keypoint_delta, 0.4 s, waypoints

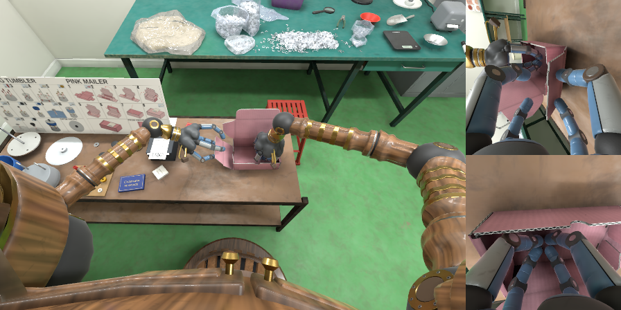R 142 836 508, -15 98 12, -70 -19 69, 12, tips 0 -14 177, 17 0 179, 0 18 179, -17 0 178. L -64 752 506, 88 48 2, -33 62 -72, 69, tips 0 45 179, 45 0 179, 0 -44 179, -45 1 179. Base. Camera 858, 0 85 52, 100 0 0

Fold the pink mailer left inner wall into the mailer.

R501512500510503489486496513t500482508i502500501m500500500r496497502 L512497498525468502505467496t500500500i500500500m500500500r501500500 B500500500
